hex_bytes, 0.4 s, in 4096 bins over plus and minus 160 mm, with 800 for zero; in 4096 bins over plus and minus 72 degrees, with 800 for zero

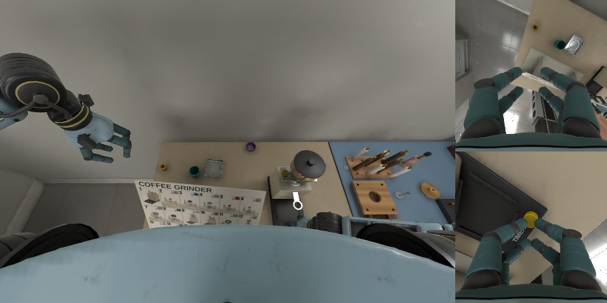R 289 740 37, 0 100 1, 55 1 -83, 9, tips 19 -13 131, 19 13 130, -19 7 129, -19 -8 129. L -299 400 215, 0 100 0, 94 0 34, 27, tips 19 22 131, 19 -22 131, -19 -22 131, -19 21 131. Base. Head 0 62. Camera 1525, 0 88 47, 100 0 0

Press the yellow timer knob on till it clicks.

7FA7F081F8017F2851FFF800800800800800800800800800800800800800800800800800800C1D800800800800800800800800800800800800800800800800800
